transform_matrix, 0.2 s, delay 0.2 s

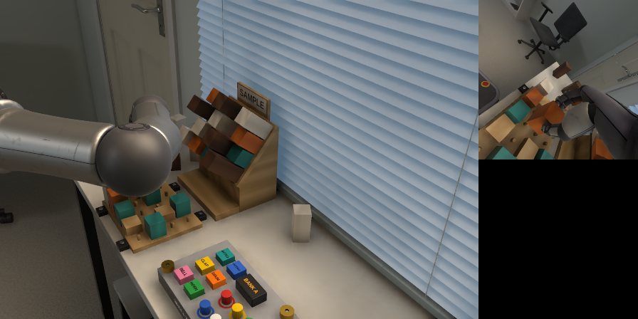R 340 -45 849, 1 1 -100, 3 100 1, 31, tips 13 17 105, 19 60 105, 5 60 105, -8 36 47. Base. Camera 53 -878 1390, 48 71 -51, 83 -56 0
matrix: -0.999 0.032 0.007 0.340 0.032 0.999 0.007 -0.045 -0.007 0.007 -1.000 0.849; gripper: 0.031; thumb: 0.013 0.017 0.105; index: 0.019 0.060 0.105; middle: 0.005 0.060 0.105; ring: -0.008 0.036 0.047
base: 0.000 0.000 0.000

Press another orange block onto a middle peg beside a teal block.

matrix: -1.000 0.026 -0.011 0.341 0.026 1.000 0.018 -0.045 0.012 0.017 -1.000 0.821; gripper: 0.016; thumb: 0.013 0.034 0.101; index: 0.019 0.053 0.104; middle: 0.004 0.052 0.103; ring: -0.008 0.035 0.047
